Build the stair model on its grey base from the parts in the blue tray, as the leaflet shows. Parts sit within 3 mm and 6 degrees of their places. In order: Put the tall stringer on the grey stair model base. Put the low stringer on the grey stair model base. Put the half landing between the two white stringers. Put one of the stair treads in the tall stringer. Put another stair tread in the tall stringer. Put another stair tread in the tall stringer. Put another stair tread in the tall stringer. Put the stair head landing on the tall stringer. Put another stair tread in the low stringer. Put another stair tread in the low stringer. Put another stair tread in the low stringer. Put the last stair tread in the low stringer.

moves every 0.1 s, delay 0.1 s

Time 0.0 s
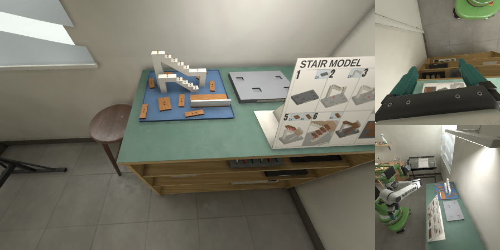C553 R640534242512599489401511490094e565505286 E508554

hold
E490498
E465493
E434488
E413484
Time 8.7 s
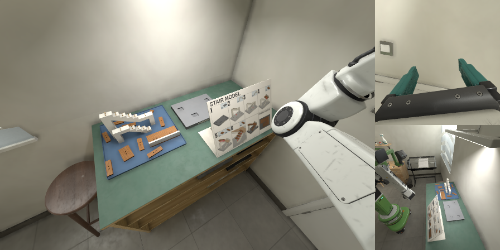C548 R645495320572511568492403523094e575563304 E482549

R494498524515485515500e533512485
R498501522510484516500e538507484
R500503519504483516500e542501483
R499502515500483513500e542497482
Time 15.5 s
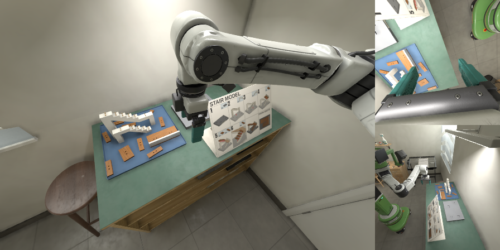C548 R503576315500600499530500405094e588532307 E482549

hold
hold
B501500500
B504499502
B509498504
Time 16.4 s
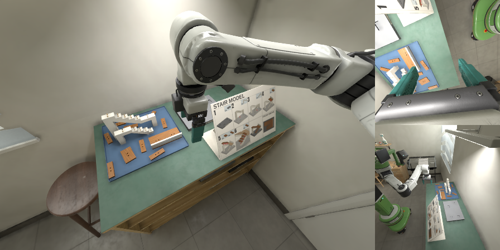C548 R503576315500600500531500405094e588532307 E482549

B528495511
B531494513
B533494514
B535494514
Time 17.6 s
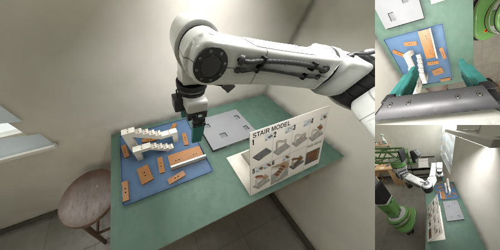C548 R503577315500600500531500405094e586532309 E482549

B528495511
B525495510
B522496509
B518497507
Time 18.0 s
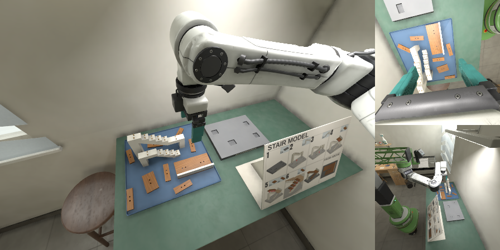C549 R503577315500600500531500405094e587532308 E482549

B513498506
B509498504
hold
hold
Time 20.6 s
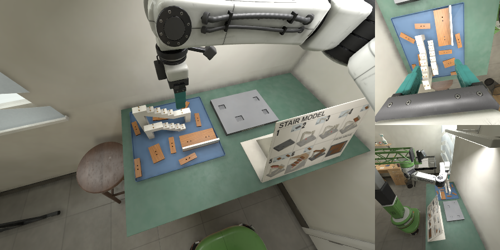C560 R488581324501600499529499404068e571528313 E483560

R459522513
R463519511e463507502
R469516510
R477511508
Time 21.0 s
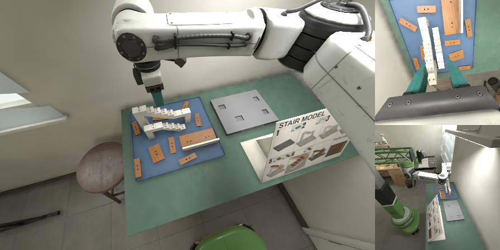C560 R472590329501600500529500404048e555532314 E483560

R485508505
R493504502
hold
hold
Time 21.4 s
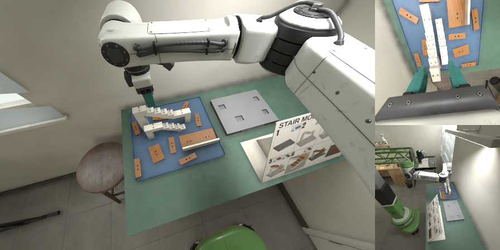C560 R466593331501600500529500404048e551533314 E483560

hold
R498511503
R497524507
R497535509500501501500
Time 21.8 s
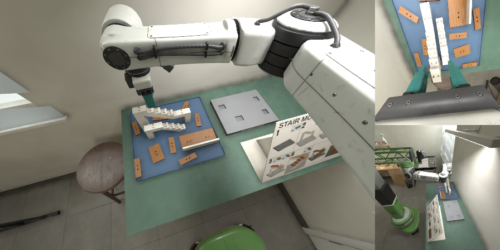C560 R466598332500600500529500404048e550536314 E483560

R497538510e495520496
R498539506e494518496
R499537503500500500500e495517496
R500535500e496518496
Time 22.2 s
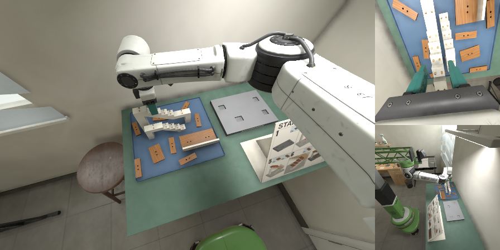C560 R465613335500600500528500404048e548543313 E483560

R500533500
R500527500
R501521500
R500511500
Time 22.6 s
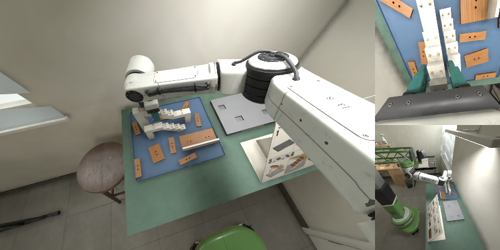C560 R465626335500600500528500404048e546551310 E483560

hold
hold
R500499499500500500472
hold
hold
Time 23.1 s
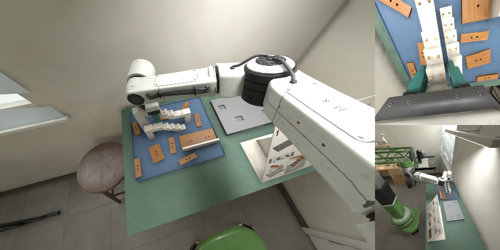C560 R465627335500600500528500404046e546552310 E483560

hold
hold
hold
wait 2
R503489501
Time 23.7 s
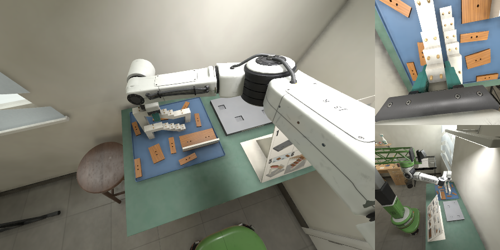C560 R465627335500600500528500404034e546552310 E483560

R508479502
R523475508e523485506
R537478512e536485505
R548484516e544490502
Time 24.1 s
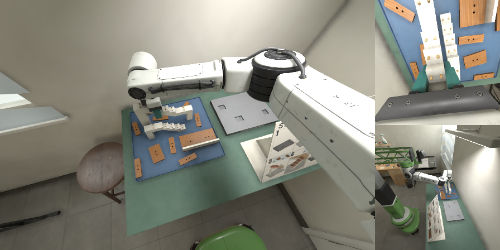C560 R471620337500600500528500404034e555547312 E483560

R552490517e545494499
R553495517e544497496
R554497517e543496494
R553499517e541496492
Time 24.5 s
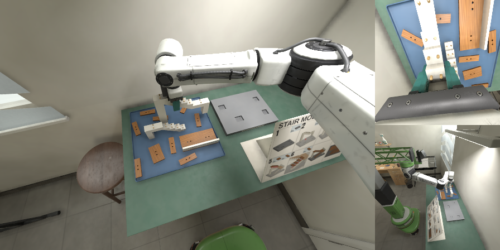C560 R492616344499600500528500404034e574545311 E483560

R554499518e538496491
R553499517e536495490
R554499517e534496489
R553500517e532496488
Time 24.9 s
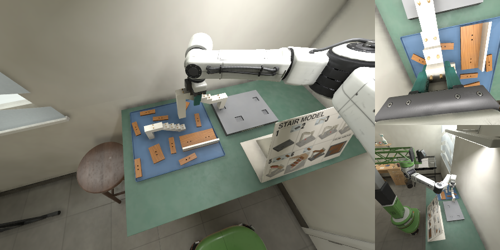C560 R515616351499600500529500404034e590543306 E483560

R553499518e530496487
R553499518e527497487
R554500517e525498487
R554500517e522495489
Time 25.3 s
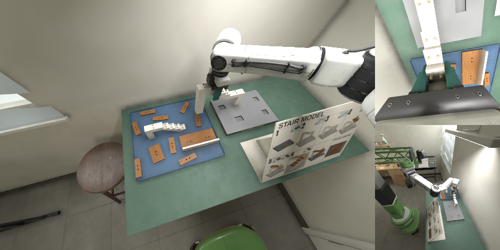C560 R534616358499600500529500404034e599543302 E483560

R552501517
R548502516
R543504514
R531506510
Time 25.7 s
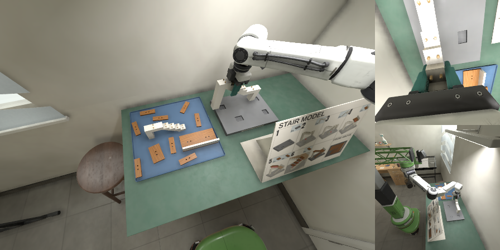C560 R558617366499600500529500404034e608542297 E483560

R518508506
R508506502
hold
hold
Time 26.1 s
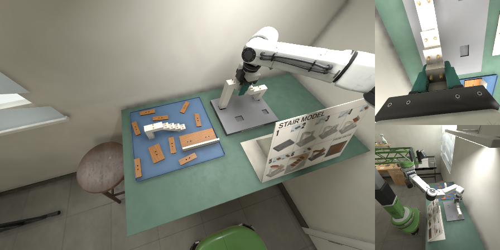C560 R565620368499600500528500404034e609543296 E483560

hold
hold
R500500499
R500502499
R500503499e500499500
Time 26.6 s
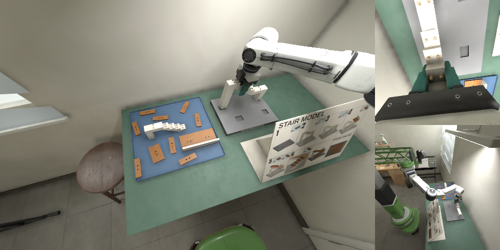C560 R565621368500600500528500404034e609544296 E483560

R500504499e499499501
R500504500
R499504500
R500504500
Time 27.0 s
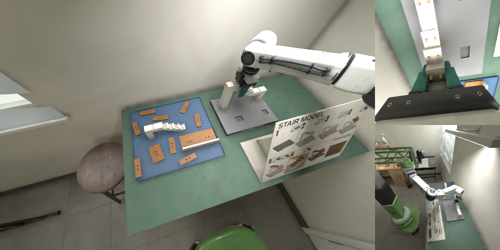C560 R565623368500600500528500404034e608544296 E483560

R500503500
hold
R500501499
hold
hold
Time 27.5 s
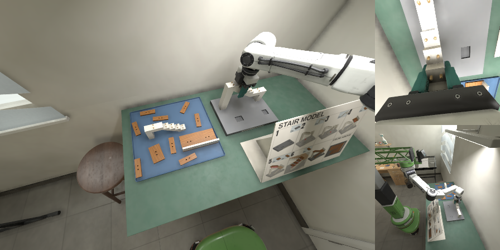C560 R565624368500600500528500404034e608545296 E483560

R500500500
R500500500500500500514
R500499500
hold
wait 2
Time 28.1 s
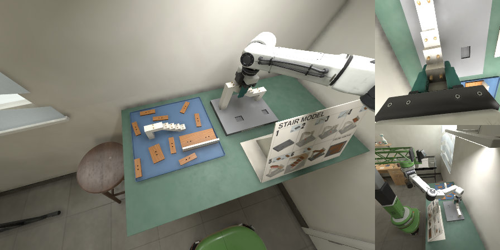C560 R565623368500600500528500404039e608545296 E483560

hold
hold
hold
R500488499
R500475499
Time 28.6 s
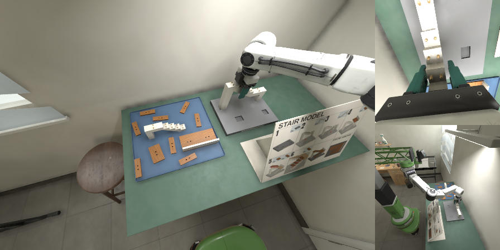C560 R565623368500600500528500404048e609544296 E483560

R500460500
R500451500500502500500e507471500
R496447498500513498500e503468503
R490452495500525497500e500471503
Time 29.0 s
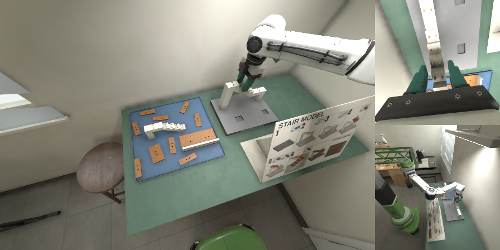C560 R565609368500600500527500404048e611537295 E483560

R477468489500534496500e492480508
R466483484499538495500
R459498480498540495500
R458505479498541495500
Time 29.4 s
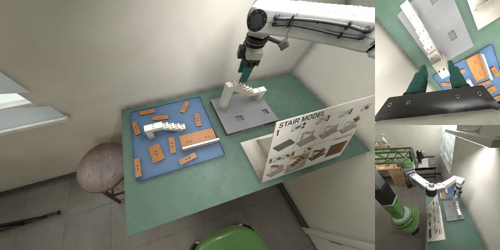C560 R555593363506600499476500403048e606527300 E483560

R459511479497541495500e473505516
R459514479496540496500e474506514
R459516479496540496500e473510513
R459516479496541497500e473514512
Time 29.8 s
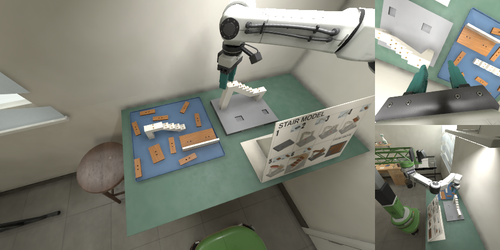C560 R537599354510599489427500432048e596531306 E483560

R458515480495541498500e476514509
R458516480495540499500e477516508
R457516480495540499500e481516505
R457516480495541500500e484517503
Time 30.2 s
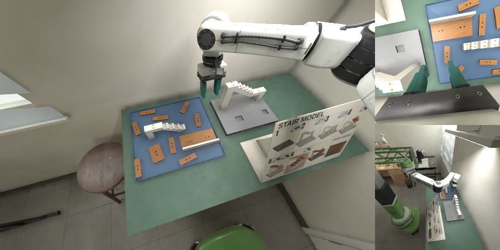C560 R522605346505598479403500477048e588536308 E483560

R457516480494541501500e487519501
R456516480494540502500e490521499
R456516481495540503500e493521498
R456515482496540503500
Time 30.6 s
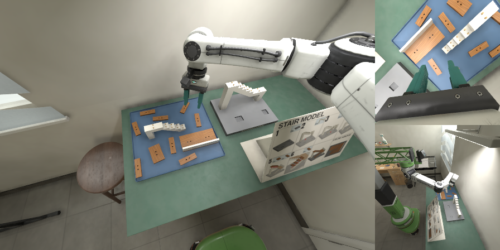C560 R501613337488595473409500541048e581546309 E483560

R456515483496540504500
R456515483497540504500
R459515485497538504500e496526492
R463513486498533505500e495523493
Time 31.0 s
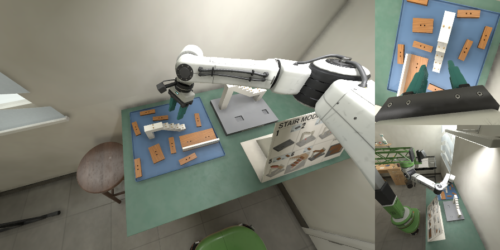C560 R483619330469593480446501584048e579556306 E483560

R471511489499522504500e493517495
R479508492500511502500
R489504496
hold
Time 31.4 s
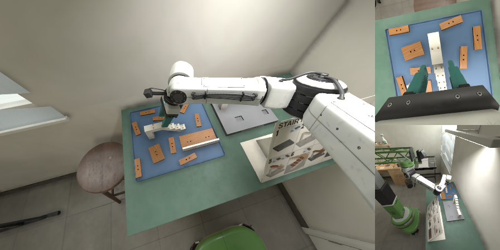C560 R472623326461591488471501596048e576561305 E483560

hold
hold
hold
Re501493503
Re501480508
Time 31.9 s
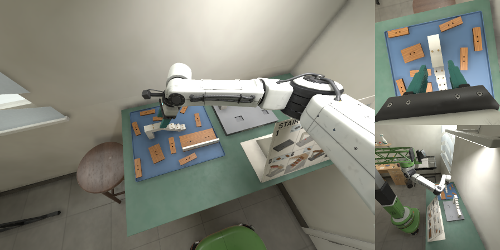C560 R472624326461591488471500596048e575561305 E483560

Re500469511
Re497465512
Re495465511
Re492465510
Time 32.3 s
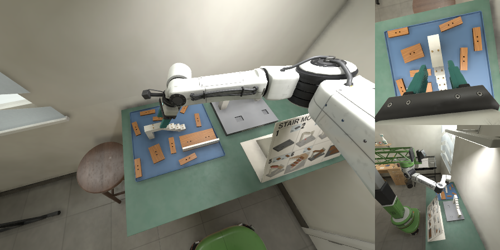C560 R472623326461591488471500596048e574547310 E483560

Re492465508
Re489467507
R500499500
hold
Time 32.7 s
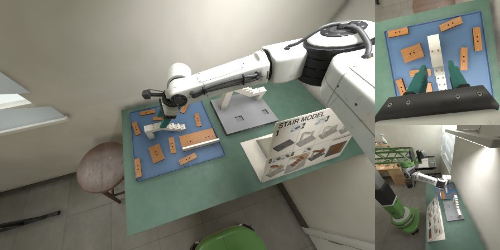C560 R472624326461591488471500596048e571536313 E483560

R500500499500501500500
hold
hold
hold
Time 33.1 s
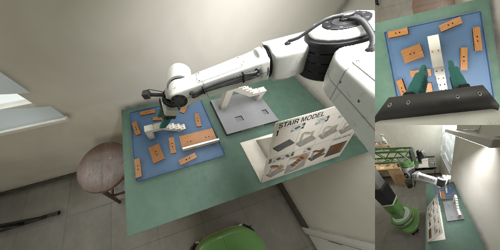C560 R471624325461591489472500596048e571535313 E483560

R496508499
R492517498e491509500
R489524497500499500500
R489525496
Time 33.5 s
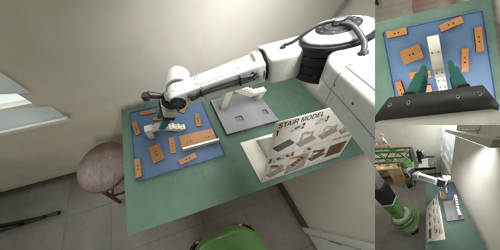C560 R470627325461591488472500596048e569537313 E483560

R489526496
R490524497
R492520498e489512498
R494514498e490508499
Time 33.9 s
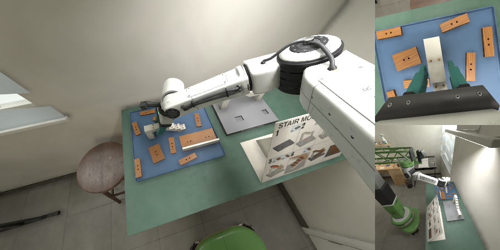C560 R465639324461591488471500596048e561546312 E483560

R496507499e495504499
hold
hold
R501500500500500500472
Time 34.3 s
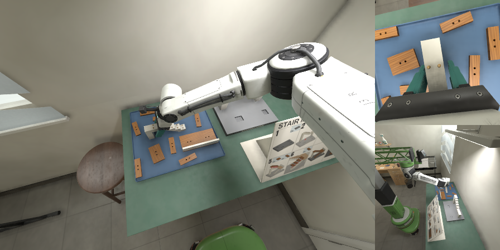C560 R464642323461591488471500596048e560547312 E483560

hold
R500499500
hold
hold
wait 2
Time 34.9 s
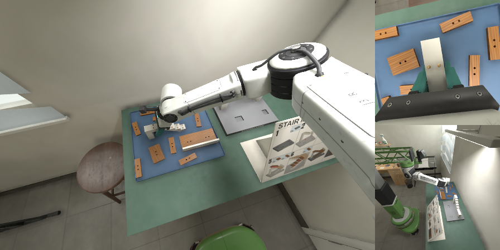C560 R464642323461591488471500596034e560547312 E483560

hold
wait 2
R500489500
R502477500500498500500
R512468498500490500500e513476504
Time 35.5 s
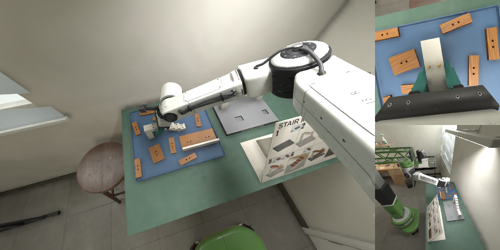C560 R464639323461591488471500596034e561547312 E483560

R522467497500481500500e519472503
R533472496500475500500e523477501
R540480495500471500500
R544489495499470500500
